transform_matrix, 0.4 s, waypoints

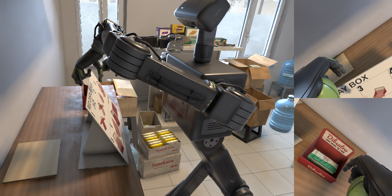R 258 -624 165, -1 0 -100, 100 -7 -1, 49, tips 15 3 124, 15 90 125, 6 44 74, -10 41 66, -21 39 60. L 397 -204 287, -15 -9 -98, -99 9 14, 62, tips 15 -8 124, 24 -85 125, 6 -86 125, -10 -41 65, -21 -40 59. Base. Camera 442 634 597, -30 -86 -42, -95 30 7
right matrix: 0.073 0.997 -0.007 0.258 0.997 -0.073 0.000 -0.624 0.000 -0.007 -1.000 0.165; gripper: 0.049; thumb: 0.015 0.003 0.124; index: 0.015 0.090 0.125; middle: 0.006 0.044 0.074; ring: -0.010 0.041 0.066; little: -0.021 0.039 0.060
left matrix: -0.078 -0.985 -0.152 0.397 -0.991 0.093 -0.092 -0.204 0.105 0.143 -0.984 0.287; gripper: 0.062; thumb: 0.015 -0.008 0.124; index: 0.024 -0.085 0.125; middle: 0.006 -0.086 0.125; ring: -0.010 -0.041 0.065; little: -0.021 -0.040 0.059
base: 0.000 0.000 0.000

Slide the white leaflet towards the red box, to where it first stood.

right matrix: 0.074 0.997 -0.007 0.258 0.997 -0.074 0.005 -0.624 0.004 -0.007 -1.000 0.165; thumb: 0.014 0.003 0.124; ring: -0.010 0.041 0.065
left matrix: -0.113 -0.993 0.040 0.369 -0.989 0.109 -0.105 -0.139 0.100 -0.051 -0.994 0.308; gripper: 0.073; thumb: 0.015 -0.003 0.124; index: 0.024 -0.090 0.125; middle: 0.006 -0.091 0.125; ring: -0.010 -0.041 0.066; little: -0.021 -0.039 0.060
